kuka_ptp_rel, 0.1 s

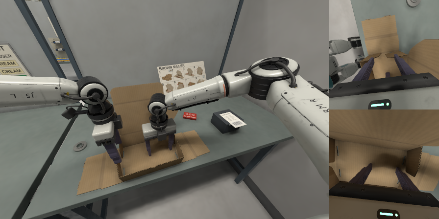R joints 104 24 -115 97 -80 69 -112, 453 -92 815, 1 0 -100, 2 -100 0, 89. L joints 114 22 -115 97 -68 73 -22, 449 80 891, 0 0 -100, 100 1 0, 77. Torso joints 291. Base. Camera 151 -25 1276, 78 -23 -59, -28 -96 0

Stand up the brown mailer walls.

R: GRIP(89.5)
L: PTP_REL {A1 -0.21, A2 -0.10, A3 -0.14, A4 -0.04, A5 -0.18, A6 -0.19, A7 0.13}
L: GRIP(51.2)
